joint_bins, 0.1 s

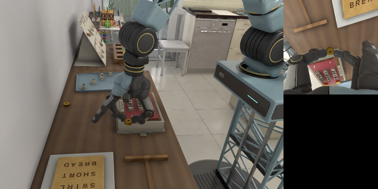R joints -7 27 6 122 -10 29 45, 602 105 100, 5 -2 -100, 91 -41 6, 18, tips 0 -23 158, 30 104 173, 0 18 160, -30 98 175. Torso joints 531. Base. Camera 728 715 545, -23 -84 -48, -97 23 7

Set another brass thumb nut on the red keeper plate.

142 128 143 131 116 128 102 5 128 128 128 128 128 128 128 128 128 128 128 128 128 128 128 128
